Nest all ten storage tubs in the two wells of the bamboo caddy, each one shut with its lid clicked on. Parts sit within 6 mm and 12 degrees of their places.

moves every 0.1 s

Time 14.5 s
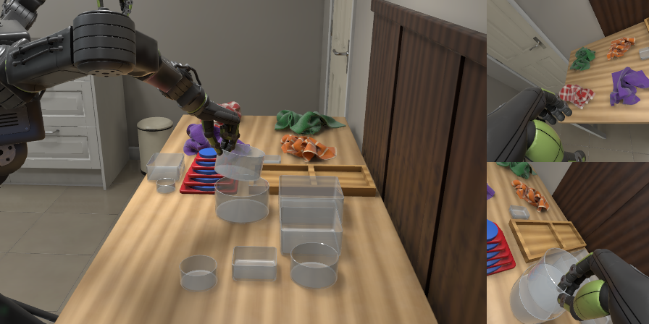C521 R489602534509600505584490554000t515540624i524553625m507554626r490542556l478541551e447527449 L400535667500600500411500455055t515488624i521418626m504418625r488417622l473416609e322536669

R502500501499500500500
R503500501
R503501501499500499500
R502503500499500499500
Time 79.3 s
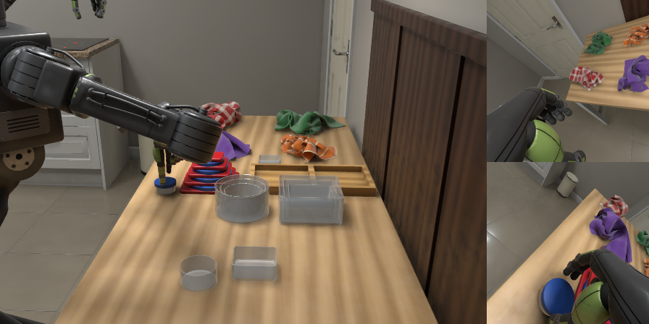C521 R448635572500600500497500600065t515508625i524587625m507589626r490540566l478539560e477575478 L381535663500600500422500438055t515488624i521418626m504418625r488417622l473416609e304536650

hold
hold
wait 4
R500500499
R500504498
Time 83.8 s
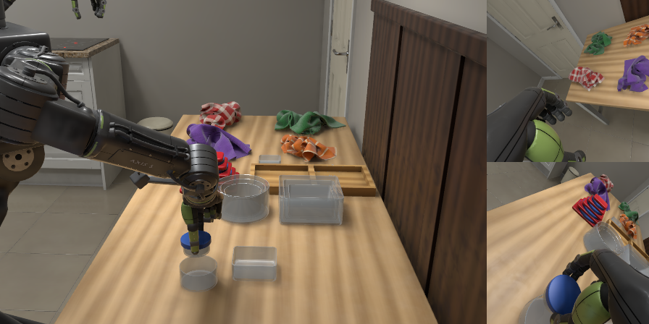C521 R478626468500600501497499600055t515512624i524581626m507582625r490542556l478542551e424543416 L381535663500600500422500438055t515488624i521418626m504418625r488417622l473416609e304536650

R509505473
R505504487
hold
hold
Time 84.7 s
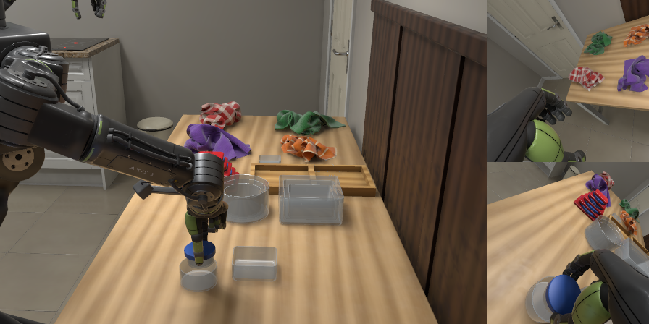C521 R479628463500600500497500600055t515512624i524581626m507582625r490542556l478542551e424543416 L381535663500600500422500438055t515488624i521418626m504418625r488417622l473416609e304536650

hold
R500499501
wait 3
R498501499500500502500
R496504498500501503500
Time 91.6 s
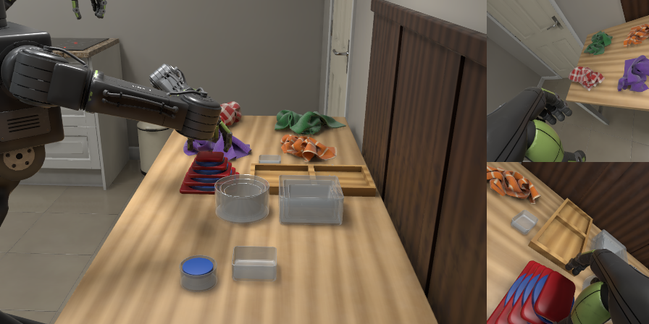C521 R478619584502600499600498494086t515496624i524597626m507597625r490540566l479539559e475575513 L381535663500600500422500438055t515488624i521418626m504418625r488417622l473416609e304536650

R503514500
R501512499t500505500i500496500m500495500
R500508499
R500503499i500496500m500495500
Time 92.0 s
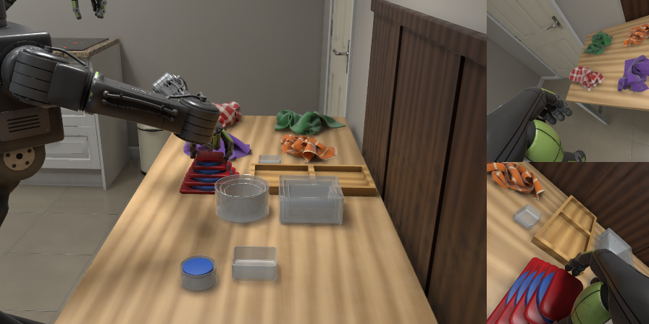C521 R479625584502600498600498495079t515500625i524594626m507594625r490540566l479539559e474577513 L381535663500600500422500438055t515488624i521418626m504418625r488417622l473416609e304536650

Rt500504500i500496500m500496500
Rt500499500i500496500
Rt500503500i499500500m500499500
Rt500508501i500499500m500497500r500500498l500501498
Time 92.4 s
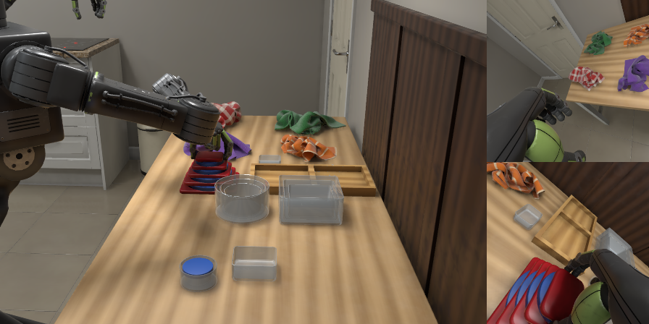C521 R479625584502600498600498495076t515501624i523591626m507591625r490540566l479539559e474578513 L381535663500600500422500438055t515488624i521418626m504418625r488417622l473416609e304536650

Rr500500497
Ri500497500m500496500l501500497
Rr500500497l501500498
R500498498t500506500r500500497l500500498
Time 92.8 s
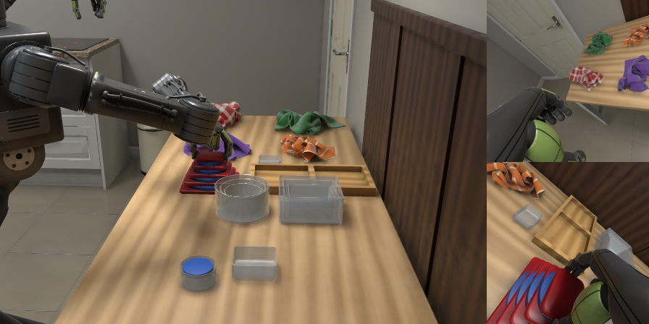C521 R479625584502600498600498495074t515503625i524591625m507591625r490540563l479539557e474577513 L381535663500600500422500438055t515488624i521418626m504418625r488417622l473416609e304536650

R500496498l500501498
R500493499t500507500m500496500r500501498
R500490499t500509500i500496500m500495499r500501498l500501498
R500488499t500510500i500495500m500494499r500501498
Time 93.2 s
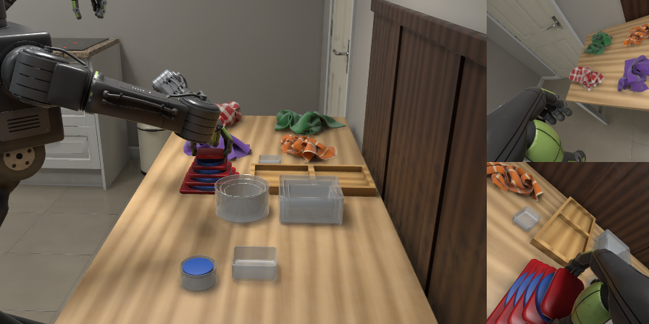C521 R479622584502600498600498495072t515503625i524591625m507590625r490541560l479540554e475577513 L381535663500600500422500438055t515488624i521418626m504418625r488417622l473416609e304536650

R500488499t500511500i500494500m500493499r500501498l500501498
hold
Rt501512500r500501498l500501498
R500499498
hold
Rt500511500i499496501m499494500r499501498
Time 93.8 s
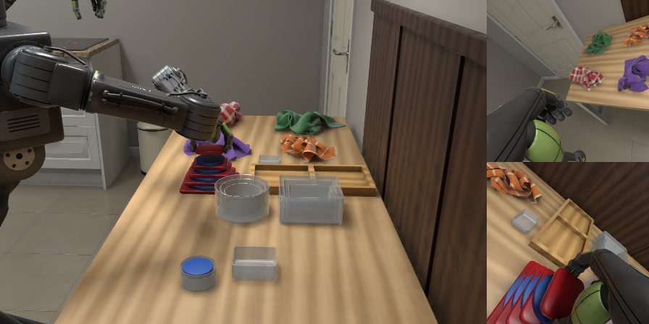C521 R479620584502600498600498495072t515503624i524590625m507590625r490542557l478542551e475575513 L381535663500600500422500438055t515488624i521418626m504418625r488417622l473416609e304536650

Rt500510500
Rt500509500m500495500 B504502500
Rt500510500i500495500m500494500 B514509499
Rt500512500i500494500m500493500 B527518499
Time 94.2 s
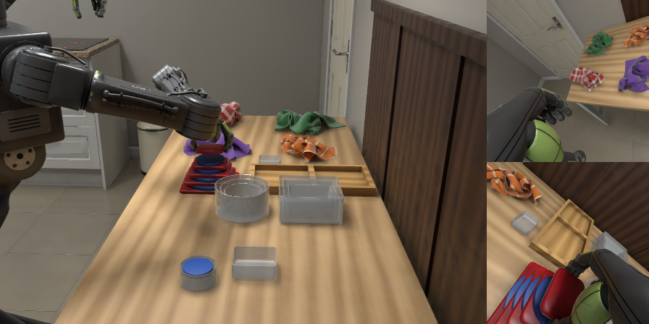C521 R479619584502600498600498495072t515503624i523590626m506590625r489543556l478542551e476575516 L381534664500600500422500438055t515488624i521418626m504418625r488417622l473416609e305536653

B535523498
Ri500495500 B536524498
Rt500511500 B528519499
Rt500510500i500496500m500494499 B515510500
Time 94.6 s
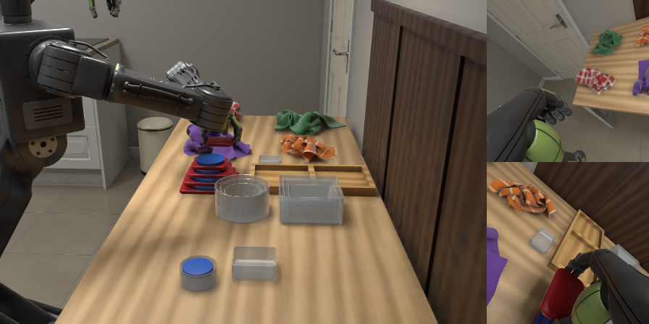C521 R485620602501600498600499494072t515503624i523590625m506590625r489543556l478542551e481575532 L388536683500600500422499438055t515488624i521418626m504418625r488417622l473416609e311536670

Rm500495499
Rt500509500i500497500
Rt500508500m500496500
Rr500500501
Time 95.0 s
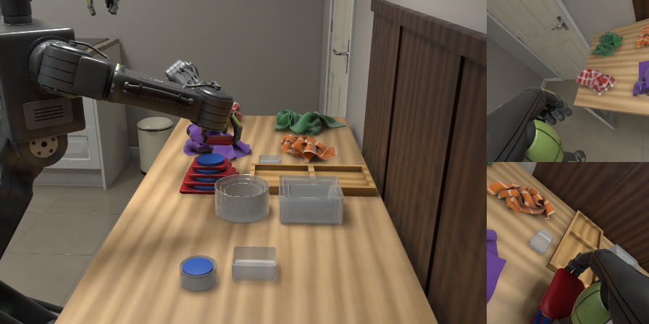C521 R485619601502600499600498494072t515503624i523590625m506590625r489543556l478542551e482575531 L387534681500600501422501438055t515488624i521418626m504418625r488417622l473416609e311536670

Rt500506500i500498500m500497500l501500501
Rr500499502l501499501
Rt500505501r500499502l501499502
Rt500504501i500499501m500497500r500499502
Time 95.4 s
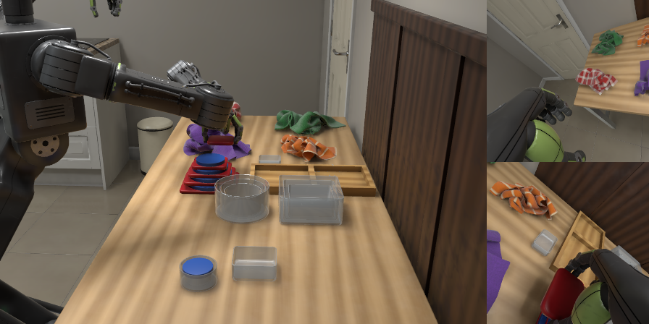C521 R486620604501600498600498494073t515503624i524591625m506590625r490542557l478541552e482575533 L388535684500600500422500438055t515488624i521418626m504418625r488417622l473416609e311536670

R499498496r500499502l500499502
R500499498t500507500i500497500m500496500
R504501502t500512500i499495500m500494500
R509503504t500513500i499494500m500493500r500501498l500501498
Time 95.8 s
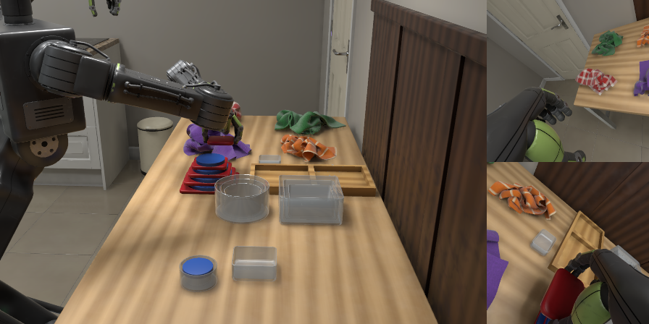C521 R486620603502600498600498494073t515503624i524590626m506590625r490541560l478540554e481575533 L388535683500600500422500438055t515488624i521418626m504418625r488417622l473416609e311536670

R517506507l501501498
R526509509t500512500r500501497 L500499498
R536513513t500511500i500495500r500501498l500501498
R546517519
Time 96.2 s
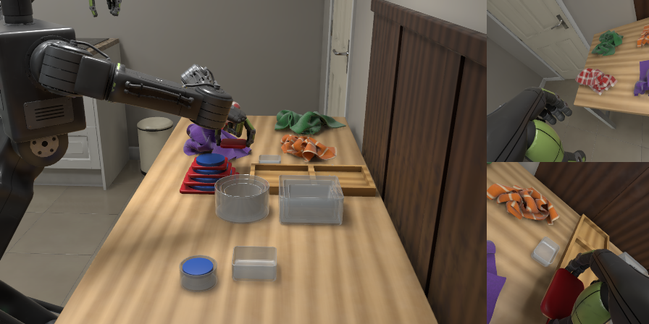C521 R495623607501600498600498494072t515503624i523590625m506590626r490542557l479541552e481576534 L388535683500600500422500438055t515488624i521418626m504418625r488417622l473416609e311536670

R550520521500499500500m500494499e494498519
R550520521t500510500i500496500e492497524
R541515517t500509500m500495499e490499524
R529510512t500508501i500497501m500496500e490500521
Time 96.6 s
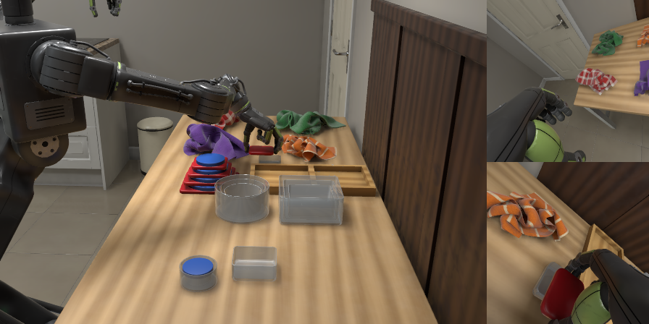C521 R519633617501600497600499495072t515503624i523590625m507590625r490543556l478542551e478575544 L388535684500600500422500438055t515488624i521418626m504418625r488417622l473416609e311536670

R517505506t500507501l501500501
R506501501i500498500r500500501l501499501
Rt500510500i500496500m500495500l501499502
Rt500513500i500495500m500493499l500500501
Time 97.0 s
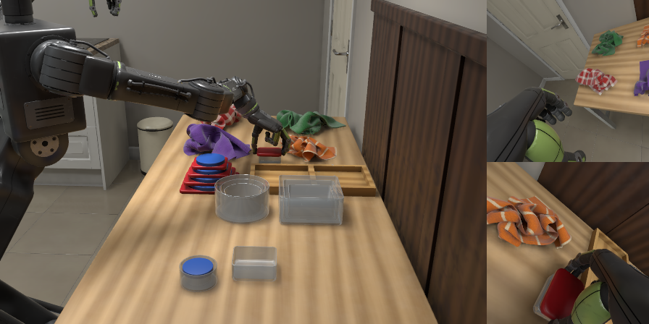C521 R523634618502600498600498495072t515503625i523590625m507590625r490543557l478541552e476575547 L388535683500600500422500438055t515488624i521418626m504418625r488417622l473416609e311536670

R500500499t500514500i500494500r500500499
R501501501497500502500t500516500i499493500m500491499l500501499
R503502502494499505500t500515500
R504502503493499506500t500514500m500492500
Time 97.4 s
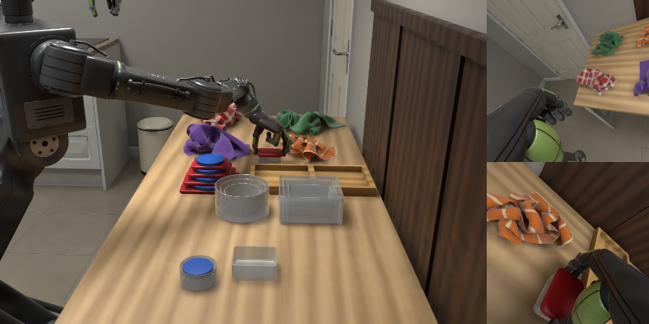C521 R524635619498600494600502495071t515503625i523590625m507590625r490543556l478542552e474574551 L388535683500600500422500438055t515488624i521418626m504418625r488417622l473416609e311536670

R503503502494500505500t500513500i500494501m500493500
R501504500497500503500i500495501
R500505499t500512500r500501499
R499504497500500500500t500514500i500494500m500492499
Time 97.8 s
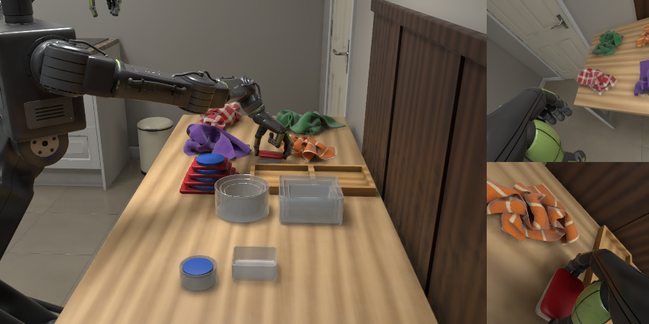C521 R525636620493599488600507495072t515503625i523590626m507590626r490543556l478542551e470573558 L388535684500600500422500438055t515488624i521418626m504418625r488417622l473416609e311536670

R498502497t500517500i499492500m500491499
R498500496
R497499496501500499500t501517500
R497499496504500497500t501516500i500493500
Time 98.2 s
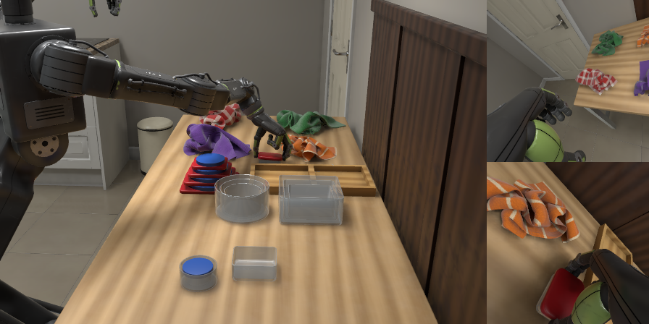C521 R524638619493599489600506495071t515503625i523590626m507590625r490543556l478542551e471574556 L388535683500600500422500438055t515488624i521418626m504418625r488417622l473416609e311536670

R497500496506500495500
R498502496506500495500
R498504496506500495500t501515500i499494500m500492499
R498504497504500497500t501514500m499493499
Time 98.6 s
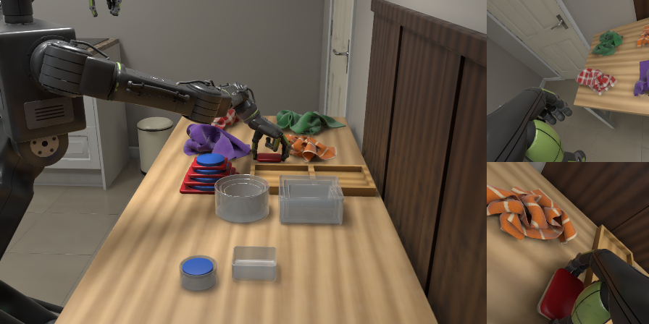C521 R523639618501600497600499496071t515503625i524590625m507589625r490543556l478542551e475577548 L388535683500600500422500438055t515488624i521418626m504418625r488417622l473416609e311536670

R499502498502500499500t501513500
hold
R500502498t500512500i500495501m500493500
Rm500494500
Rt500511500
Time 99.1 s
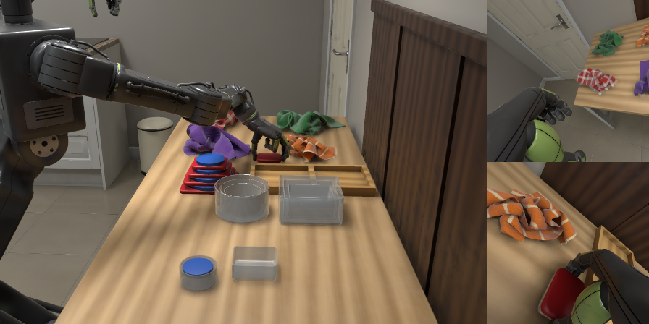C521 R523639618503600499600497496073t515503624i523590626m506590625r490543556l478542551e475578547 L388535683500600500422500438055t515488624i521418626m504418625r488417622l473416609e311536670

Ri500495500
Rt500505500i500498500m500497500
R500500498t500499500i500501500m500501500
Rt500498500i500503500m500503500
Rt500497500i500504500m500504500
R500494498
R499486498500501500500t500504500i500499500m500497500r500498506l501498505
